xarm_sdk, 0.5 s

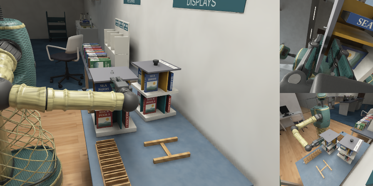R 589 -559 338, 5 100 3, 1 3 -100, 24. Base. Camera 275 -1562 725, 38 84 -39, 92 -40 4
arm.set_servo_cartesian([588.9, -558.9, 338.2, -88.3, -0.2, -3.1])
arm.set_gripper_position(182)
base.move(0.0, 0.0, 0.0)

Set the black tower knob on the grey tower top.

arm.set_servo_cartesian([587.8, -551.3, 411.5, -96.9, -1.7, -0.2])
arm.set_gripper_position(470)
